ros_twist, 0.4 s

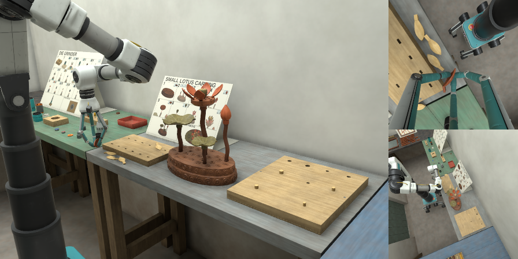R 315 112 43, 2 -3 -100, -56 83 -3, 3, tips 0 -14 198, 7 3 197, -2 2 198. Base. Camera -303 -1208 543, 63 71 -31, 74 -68 -4

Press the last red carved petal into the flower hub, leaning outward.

twist: {linear: {x: 0.076, y: 0.016, z: 0.017}, angular: {x: 0.47, y: 0.12, z: -0.32}}
gripper: {position: 0.001}
thumb: {thumb_x: 0.000, thumb_y: 0.000, thumb_z: 0.000}
index: {index_x: 0.000, index_y: 0.000, index_z: 0.000}
middle: {middle_x: 0.000, middle_y: 0.000, middle_z: 0.000}
cmd_vel: {linear: {x: 0.000, y: 0.000}, angular: {z: 0.000}}
